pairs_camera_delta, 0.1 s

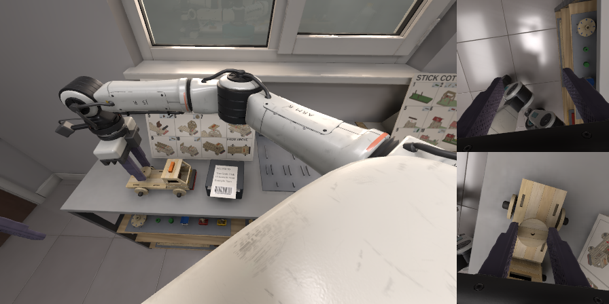R -278 61 496, 1 66 75, -10 -75 65, 43. L -404 211 283, 0 67 74, 3 -74 67, 86. Base. Head -33 49. Camera 499, 0 -66 -75

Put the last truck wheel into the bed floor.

R: position x=+1 y=+8 z=+11 rotation rx=+0.1 ry=+0.0 rz=+0.1 grip=-10 | L: position x=+0 y=+0 z=+0 | base forward=+0 left=+0 turn_left=+0.0
